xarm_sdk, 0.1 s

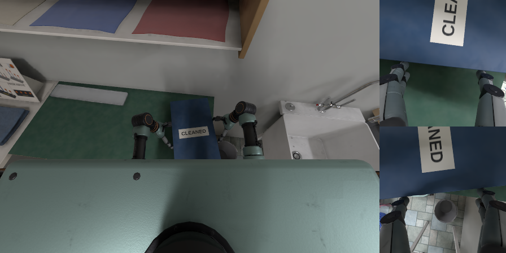R 414 -168 94, -6 40 -91, 100 6 -4, 126, tips 0 -76 145, 12 73 146, -12 74 147. L 376 119 93, 4 -40 -92, -98 -19 4, 126, tips 0 76 145, 12 -73 147, -12 -74 146. Base. Head 0 66. Camera 112 -1 819, 41 0 -91, 0 -100 0
right.set_servo_cartesian([413.6, -168.0, 94.5, -177.6, -23.8, 92.6])
right.set_gripper_position(850)
right.move_thumb(0.0, -75.8, 144.9)
right.move_index(11.5, 73.2, 146.2)
right.move_middle(-11.5, 73.8, 146.5)
left.set_servo_cartesian([376.5, 119.1, 93.5, 177.4, -23.4, -78.0])
left.set_gripper_position(850)
left.move_thumb(0.0, 75.8, 145.1)
left.move_index(11.5, -73.0, 146.5)
left.move_middle(-11.5, -74.4, 146.4)
base.move(0.0, 0.0, 0.0)
head.move(0.0, 65.8)

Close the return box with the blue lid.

right.set_servo_cartesian([413.6, -163.1, 90.7, -178.2, -24.3, 91.8])
right.move_thumb(0.0, -73.5, 145.7)
right.move_index(11.5, 70.6, 147.3)
right.move_middle(-11.5, 73.9, 146.4)
left.set_servo_cartesian([377.4, 115.7, 90.8, 177.6, -23.9, -77.6])
left.move_thumb(0.0, 74.7, 145.3)
left.move_index(11.5, -71.4, 147.0)
left.move_middle(-11.5, -73.8, 146.4)
base.move(0.0, -0.2, 0.0)
